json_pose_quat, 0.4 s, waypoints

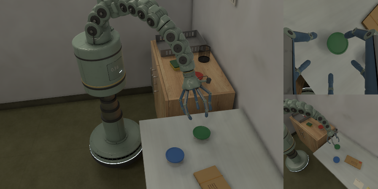R 708 6 879, 38 -15 -91, -60 -79 -13, 115, tips 0 -64 191, 61 -20 192, 38 52 191, -38 52 191, -61 -20 192. Camera 1187 -892 1797, -55 57 -62, 76 64 -8
{"arm": {"position": [0.708, 0.006, 0.879], "rotation": [0.006, 0.922, -0.327, 0.210], "gripper": 0.115, "thumb": [0.000, -0.064, 0.191], "index": [0.061, -0.020, 0.192], "middle": [0.038, 0.052, 0.191], "ring": [-0.038, 0.052, 0.191], "little": [-0.061, -0.020, 0.192]}}

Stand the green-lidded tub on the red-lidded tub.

{"arm": {"position": [0.740, -0.030, 0.849], "rotation": [0.009, 0.915, -0.341, 0.216], "gripper": 0.116}}
